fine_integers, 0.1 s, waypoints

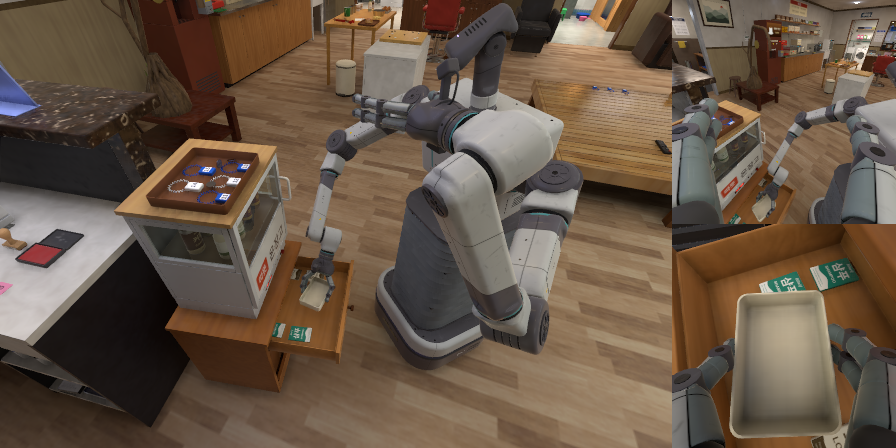R 579 -101 472, 50 43 -75, 64 -77 -1, 84, tips 0 -53 146, 12 49 146, -12 49 147. L 484 136 1311, -5 -99 -12, -100 5 -2, 126, tips 0 75 145, 12 -74 147, -12 -74 147. Camera 807 577 1526, -31 -66 -69, -91 42 0
57930,-10119,47201,-25668,-9264,-9524,8437,0,-5268,14560,1152,4880,14637,-1151,4877,14658,48367,13646,131133,12444,-13367,11323,12610,0,7515,14544,1152,-7410,14652,-1152,-7410,14652

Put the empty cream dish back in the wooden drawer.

57861,-10216,44237,-25683,-9314,-9527,6993,0,-3005,14454,1151,3089,14539,-1152,3008,14551,48375,13704,131132,12440,-13371,11329,12610,0,7516,14543,1151,-7410,14652,-1152,-7410,14652
